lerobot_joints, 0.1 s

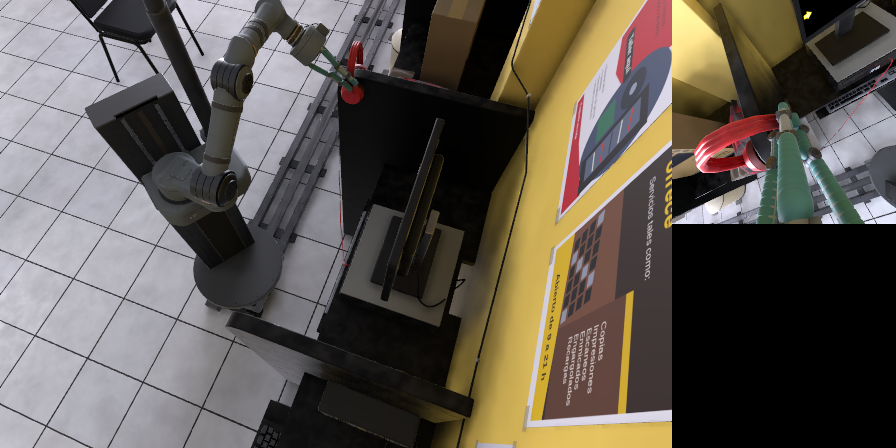R joints -28 -95 40 53 -86 105 47, 147 582 420, 65 46 -61, 66 -74 15, 15. Torso joints 784. Base. Camera 932 36 1369, -39 23 -89, 56 83 -4
{"j1.pos": -28.1, "j2.pos": -95.1, "j3.pos": 39.6, "j4.pos": 53.1, "j5.pos": -85.6, "j6.pos": 104.8, "j7.pos": 47.0, "grip.pos": 11, "t1.pos": 784.3, "forward.pos": 0.0, "left.pos": 0.0, "turn_left.pos": 0.0}

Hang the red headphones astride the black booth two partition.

{"j1.pos": -36.4, "j2.pos": -89.9, "j3.pos": 34.5, "j4.pos": 51.8, "j5.pos": -90.5, "j6.pos": 113.7, "j7.pos": 39.7, "grip.pos": 0, "t1.pos": 784.3, "forward.pos": -0.1, "left.pos": 0.1, "turn_left.pos": 0.0}
